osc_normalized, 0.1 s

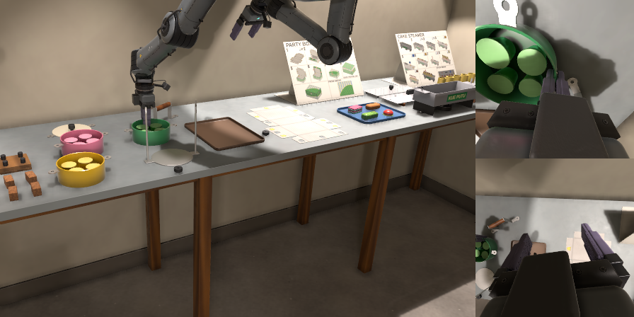R 491 -246 1138, 56 0 -83, 0 -100 0, 94. L 552 191 839, 0 0 -100, 95 -33 0, 6. Base. Camera -898 1161 1469, 64 -65 -41, -70 -71 4

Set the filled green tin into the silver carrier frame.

[0.000, 0.000, 0.000, 0.000, 0.000, 0.000, -1.00, 0.003, -0.005, 0.006, 0.000, 0.000, 0.000, 1.00, 0.000, 0.000, 0.000]
